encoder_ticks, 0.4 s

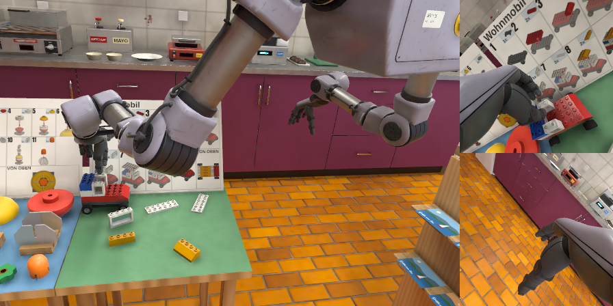R joints 1 9 101 8 -65 2, 491 -317 148, 0 0 -100, 100 0 0, 96, tips 15 -12 123, 26 105 124, 5 106 125, -16 106 122, -40 102 103. L joints 7 29 84 45 -57 -26, 510 434 123, 2 0 -100, -95 32 -2, 28, tips 15 -25 124, 22 -68 125, 5 -68 125, -11 -40 66, -27 -38 59. Torso joints 563. Base. Camera -393 584 597, 76 -49 -43, -52 -85 7
2060,2146,3201,2135,1305,2069,96,15,-12,123,26,105,124,5,106,125,-16,106,122,-40,102,103,2127,2381,3002,2558,1403,1748,28,15,-25,124,22,-68,125,5,-68,125,-11,-40,66,-27,-38,59,563,0,0,2048

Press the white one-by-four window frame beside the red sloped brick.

2060,2146,3201,2135,1305,2069,96,15,-12,123,26,105,124,5,106,125,-16,106,122,-40,102,103,1926,2405,3191,2409,1470,2035,28,15,-25,124,23,-69,125,5,-68,125,-11,-40,66,-27,-38,59,563,0,0,2048
